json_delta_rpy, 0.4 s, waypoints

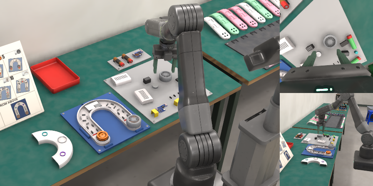R 552 -274 68, 0 1 -100, -49 -87 -1, 70. Base. Camera -643 893 1259, 59 -51 -62, -62 -78 6

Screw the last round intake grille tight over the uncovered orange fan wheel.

{"arm": {"position": {"x": 15.5, "y": -29.5, "z": -15.3}, "rotation": {"roll": -0.4, "pitch": -0.5, "yaw": 5.8}}, "base": {"forward": 0.1, "left": -0.3, "turn_left": 0.0}}
